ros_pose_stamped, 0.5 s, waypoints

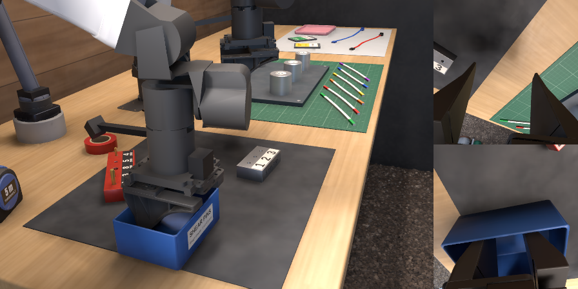R 423 -166 868, 0 0 -100, -9 100 0, 34. L 364 159 961, 3 0 -100, -51 86 -1, 75. Camera 751 -533 1190, -47 78 -41, 87 50 -3
right_pose: {position: {x: 0.4228, y: -0.1661, z: 0.8679}, orientation: {x: 0.044, y: -0.999, z: 0.002, w: 0.002}}
right_gripper: {position: 0.0338}
left_pose: {position: {x: 0.3640, y: 0.1588, z: 0.9606}, orientation: {x: -0.264, y: 0.964, z: -0.004, w: 0.014}}
left_gripper: {position: 0.0750}

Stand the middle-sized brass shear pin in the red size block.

right_pose: {position: {x: 0.4316, y: -0.1635, z: 0.8724}, orientation: {x: 0.049, y: -0.999, z: 0.002, w: 0.004}}
right_gripper: {position: 0.0238}
left_pose: {position: {x: 0.3641, y: 0.1587, z: 0.9605}, orientation: {x: -0.264, y: 0.964, z: -0.003, w: 0.013}}
